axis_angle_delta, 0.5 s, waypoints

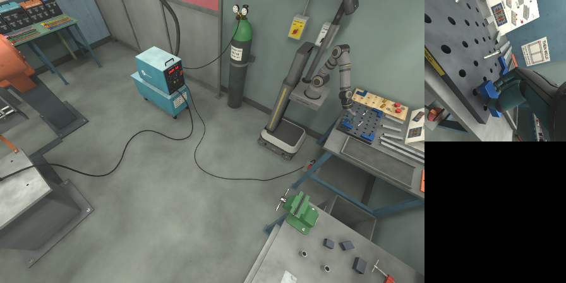R 391 -212 240, 8 -32 -94, 100 4 7, 18, tips 15 22 104, 17 53 105, 2 52 105. Base. Camera 150 -1578 1325, -36 43 -83, 78 62 -2

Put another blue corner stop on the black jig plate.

position: 0.0 -0.3 -0.4; rotation: -0.44 0.84 0.33 2.0; gripper: 0.3; thumb: 0.2 3.1 -1.3; index: 0.0 -2.3 -1.0; middle: 0.1 -0.9 -0.4
base: 0.0 0.0 0.0
